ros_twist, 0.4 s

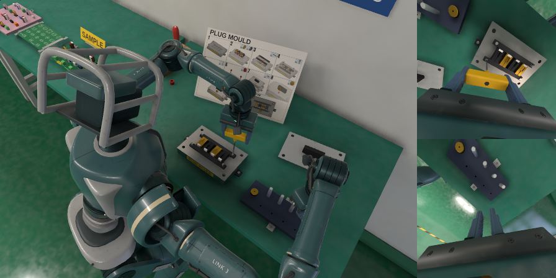R 380 -401 183, -1 0 -100, 97 -24 0, 16. L 405 -65 150, 1 1 -100, -54 84 0, 75. Base. Camera -48 -517 944, 37 49 -79, 82 -57 2

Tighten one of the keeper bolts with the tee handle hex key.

right_twist: {linear: {x: 0.000, y: 0.000, z: 0.000}, angular: {x: 0.00, y: 0.00, z: 0.00}}
right_gripper: {position: 0.016}
left_twist: {linear: {x: 0.002, y: -0.002, z: 0.002}, angular: {x: 0.01, y: 0.01, z: -1.00}}
left_gripper: {position: 0.066}
cmd_vel: {linear: {x: 0.000, y: 0.000}, angular: {z: 0.000}}
